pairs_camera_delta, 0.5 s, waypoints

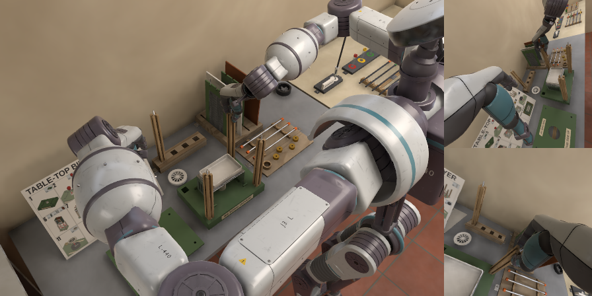R 34 -121 1400, 0 65 76, -59 -61 53, 6, tips 22 39 153, 24 76 155, 9 56 79. L -238 45 1044, 1 66 75, -6 75 -66, 119, tips 22 14 152, 30 -130 154, 6 -130 154. Base. Camera 1241, 0 -66 -75

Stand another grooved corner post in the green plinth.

R: position x=+0 y=+6 z=+8 rotation rx=+0.0 ry=+0.1 rz=+0.0 grip=-6 thumb thumb_x=+3 thumb_y=+19 thumb_z=-6 index index_x=+3 index_y=-19 index_z=-7 middle middle_x=+0 middle_y=+0 middle_z=+0 | L: position x=+0 y=+0 z=+0 | base forward=+0 left=+0 turn_left=+0.0
